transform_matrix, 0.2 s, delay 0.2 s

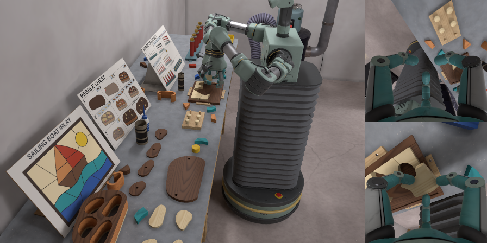R 403 -55 58, 0 0 -100, -89 -45 0, 46, tips 0 -33 134, 26 14 133, -26 15 133. L 359 362 224, 1 0 -100, 100 -8 1, 36, tips 0 26 132, 22 -13 132, -22 -13 132. Base. Camera 347 1820 981, 10 -83 -55, -99 -11 0
right matrix: 0.446 -0.895 0.001 0.403 -0.895 -0.446 -0.004 -0.055 0.004 0.001 -1.000 0.058; gripper: 0.046; thumb: 0.000 -0.033 0.134; index: 0.026 0.014 0.133; middle: -0.026 0.015 0.133
left matrix: 0.083 0.997 0.007 0.359 0.997 -0.083 0.000 0.362 0.001 0.007 -1.000 0.224; gripper: 0.036; thumb: 0.000 0.026 0.132; index: 0.022 -0.013 0.132; middle: -0.022 -0.013 0.132
base: 0.000 0.000 0.000

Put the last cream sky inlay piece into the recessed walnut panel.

right matrix: 0.234 -0.972 0.000 0.398 -0.972 -0.234 -0.001 -0.031 0.001 0.000 -1.000 0.044; gripper: 0.031; thumb: 0.000 -0.031 0.134; index: 0.023 0.013 0.132; middle: -0.022 0.013 0.132
left matrix: 0.083 0.997 0.007 0.359 0.997 -0.083 0.001 0.362 0.002 0.007 -1.000 0.224; gripper: 0.035; index: 0.023 -0.012 0.132
